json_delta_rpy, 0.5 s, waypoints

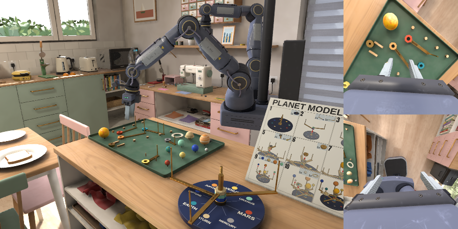R 354 -132 1247, 0 0 -100, 0 -100 0, 110. L 524 462 956, 17 4 -98, 24 -97 1, 44. Base. Camera -215 1416 1317, 45 -85 -29, -89 -46 -3

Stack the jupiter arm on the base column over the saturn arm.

{"right": {"position": {"x": -0.6, "y": 0.6, "z": 0.2}}, "left": {"position": {"x": 28.0, "y": 35.5, "z": -44.4}, "rotation": {"roll": 0.4, "pitch": -0.1, "yaw": 37.4}}, "base": {"forward": -0.1, "left": -0.1, "turn_left": 0.0}}
